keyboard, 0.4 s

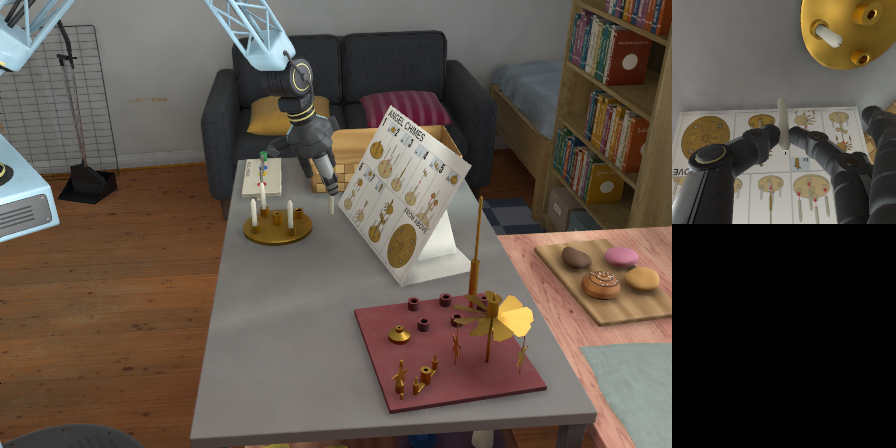R -30 638 1372, 29 95 14, -27 -6 96, 6, tips 0 -16 175, 30 95 176, 0 14 177, -30 95 176. Camera 798, -1 48 88, 100 2 0

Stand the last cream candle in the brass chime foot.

> a54 f21 w70 q5 x6 middle 0 1 1
